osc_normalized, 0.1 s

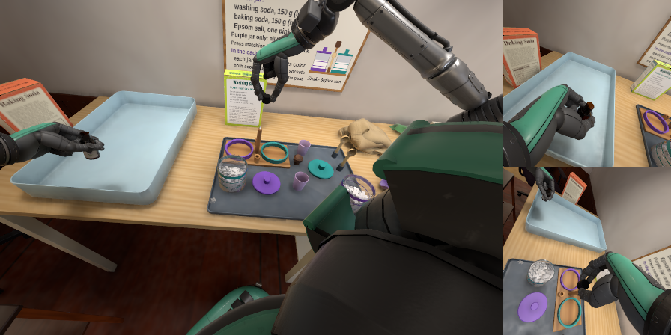R 403 -386 295, -2 -3 -100, 94 33 -2, 14, tips 15 30 124, 25 59 125, 6 60 125, -10 43 56, -22 42 51. L 610 -13 172, -18 -75 -63, -98 19 5, 0, tips 18 -38 122, 18 -52 122, 6 -46 61, -10 -43 55, -22 -42 51. Base. Head -42 42. Camera 116 -56 494, 46 -50 -73, -66 -74 8

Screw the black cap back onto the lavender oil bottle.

[0.022, 0.031, -0.062, -0.055, 0.037, 0.157, 0.99, 0.000, 0.000, 0.000, 0.000, 0.000, 0.000, 0.000, 0.000, 0.000, 0.000, 0.000, 0.000, 0.000, 0.000, 0.000, -0.082, -0.092, -0.001, 0.115, 0.046, 0.157, 1.00, 0.000, 0.000, 0.000, 0.000, 0.000, 0.000, 0.000, 0.000, 0.000, 0.000, 0.000, 0.000, 0.000, 0.000, 0.000, 0.000, 0.000, 0.000, 0.000, 0.000]
